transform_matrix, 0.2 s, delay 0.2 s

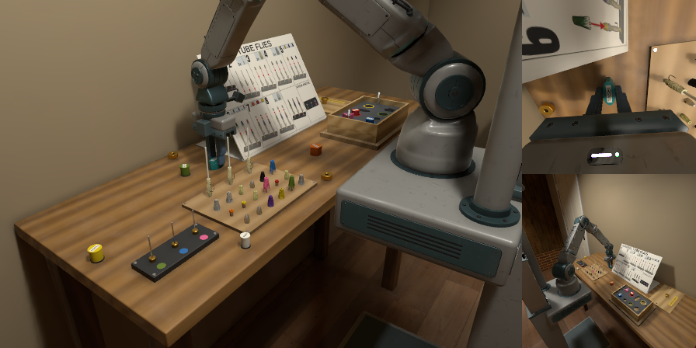R 558 123 26, 0 -1 -100, -100 6 0, 22. Base. Camera -131 835 480, 54 -71 -46, -80 -60 -3
matrix: -0.057 -0.998 0.004 0.558 -0.998 0.057 -0.006 0.123 0.006 -0.005 -1.000 0.026; gripper: 0.022
base: 0.000 0.000 0.000

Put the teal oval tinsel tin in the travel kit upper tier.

matrix: -0.057 -0.998 0.005 0.558 -0.998 0.057 -0.006 0.123 0.005 -0.006 -1.000 0.044; gripper: 0.000
